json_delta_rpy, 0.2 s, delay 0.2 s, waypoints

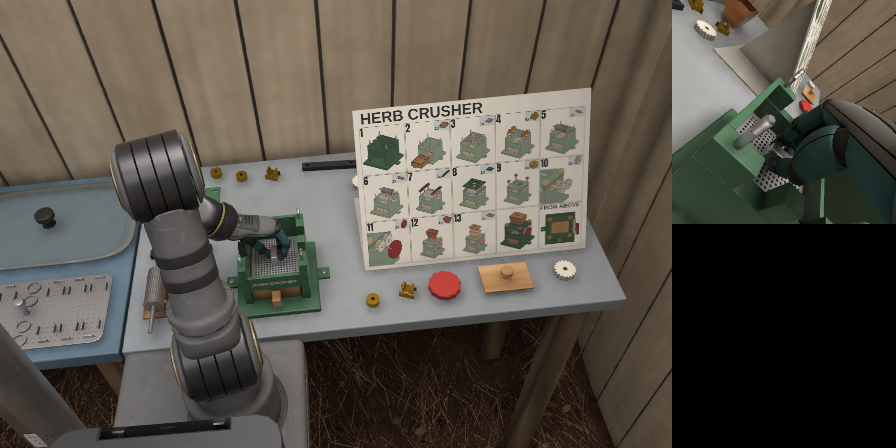R 355 -51 78, 2 -17 -99, 5 -98 17, 6, tips 11 32 103, 18 51 107, 2 51 108. Base. Camera -371 -164 956, 66 0 -75, -6 -100 -5

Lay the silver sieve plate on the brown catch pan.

{"arm": {"position": {"x": 0.3, "y": 0.1, "z": -0.8}, "rotation": {"roll": -0.4, "pitch": 0.1, "yaw": 0.1}, "grip": 0.06, "thumb": {"thumb_x": 0.0, "thumb_y": -1.0, "thumb_z": 0.0}, "index": {"index_x": 0.0, "index_y": 0.1, "index_z": 0.0}, "middle": {"middle_x": 0.0, "middle_y": 0.1, "middle_z": 0.1}}, "base": {"forward": 0.2, "left": 0.7, "turn_left": 0.0}}
